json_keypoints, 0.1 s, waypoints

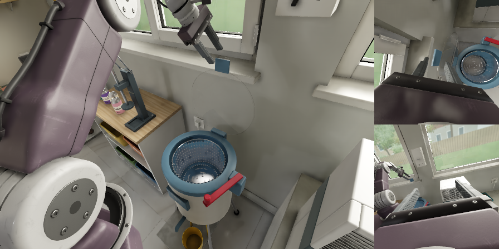R 373 -68 1351, 25 96 -13, 97 -26 0, 110. L 132 768 1203, 42 34 -84, -29 -83 -48, 49. Camera 277 175 1438, -33 65 -68, 93 34 -12
{"right": {"points": [342.3, -182.7, 1365.9, 309.8, -51.0, 1351.1, 435.5, -84.2, 1350.7]}, "left": {"points": [82.4, 728.0, 1304.1, 122.2, 739.6, 1186.2, 142.5, 797.2, 1219.2]}}

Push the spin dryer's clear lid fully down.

{"right": {"points": [342.8, -182.7, 1365.6, 310.3, -51.0, 1350.9, 436.0, -84.1, 1350.5]}, "left": {"points": [85.2, 734.2, 1294.0, 125.0, 746.1, 1176.2, 145.3, 803.7, 1209.3]}}
